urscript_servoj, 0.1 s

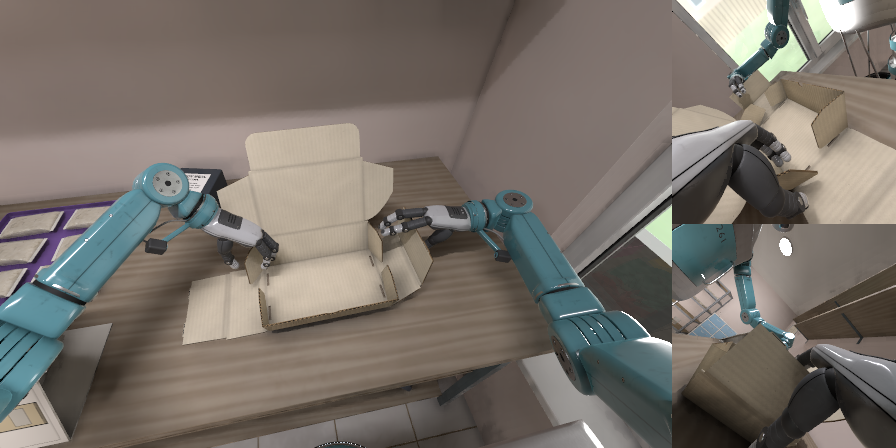R joints 31 28 -2 66 110 -92 -89, 485 -228 90, 9 71 -69, 9 69 72, 96, tips 15 -12 123, 21 106 124, 4 106 125. L joints 58 21 -48 73 81 -84 -61, 510 91 67, -4 0 -100, 12 99 0, 47, tips 15 -13 124, 21 -73 125, 5 -76 125. Torso joints 303. Base. Head -11 48. Camera 148 -16 557, 66 -13 -74, -20 -98 0
servoj([0.5419, 0.4940, -0.0362, 1.1547, 1.9154, -1.6072, -1.5508]) # right
rq_move(0) # right
set_thumb([0.015, -0.012, 0.123]) # right
set_index([0.021, 0.106, 0.124]) # right
set_middle([0.004, 0.106, 0.125]) # right
servoj([1.0190, 0.3698, -0.8301, 1.2701, 1.4172, -1.4622, -1.0690]) # left
rq_move(131) # left
set_thumb([0.015, -0.013, 0.124]) # left
set_index([0.021, -0.073, 0.125]) # left
set_middle([0.005, -0.076, 0.125]) # left
set_torso([0.303])
set_base([0.000, 0.000, 0.0000])
set_head([-0.1993, 0.8341])

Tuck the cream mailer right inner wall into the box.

servoj([0.9168, 0.4463, -0.8306, 1.5176, 1.2945, -1.3241, -0.9362]) # left
rq_move(154) # left
set_thumb([0.015, -0.018, 0.124]) # left
set_index([0.021, -0.068, 0.125]) # left
set_middle([0.005, -0.071, 0.125]) # left
set_base([0.000, 0.000, 0.0005])
set_head([-0.1979, 0.8337])
